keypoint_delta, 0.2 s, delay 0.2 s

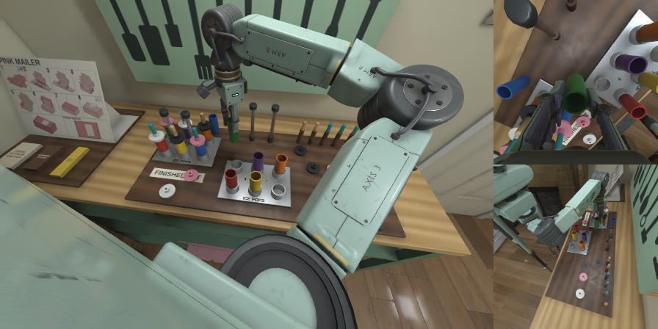R -46 340 436, 1 100 1, 42 1 -91, 34. Base. Head 26 52. Camera 514, 0 79 62, 100 0 0

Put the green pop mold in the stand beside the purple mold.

R510527428502501492498499500
